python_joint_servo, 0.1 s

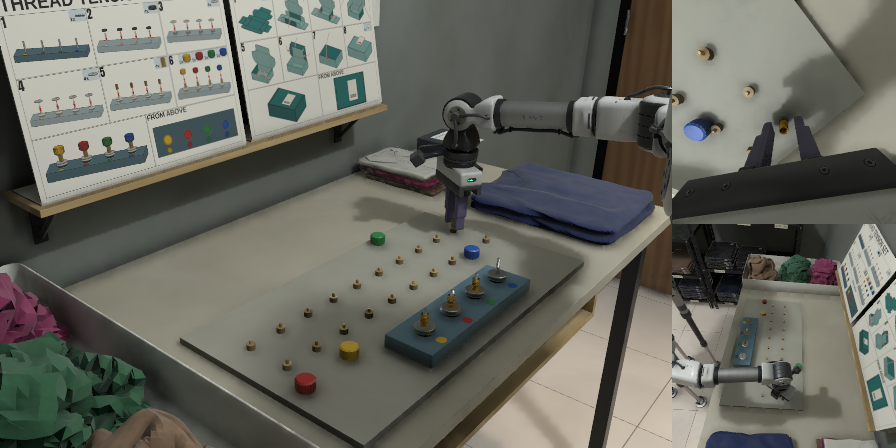R joints 62 86 -95 80 -93 83 131, 792 -221 38, 1 0 -100, 92 -39 1, 29. Torso joints 652. Base. Camera -42 793 597, 70 -59 -40, -64 -77 0
arm.servo_j([1.081, 1.496, -1.666, 1.393, -1.632, 1.456, 2.294])
arm.gripper.move(0.029)
torso.move(0.652)
base.move(0.000, 0.000, 0.000)

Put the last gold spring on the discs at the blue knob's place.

arm.gripper.move(0.009)
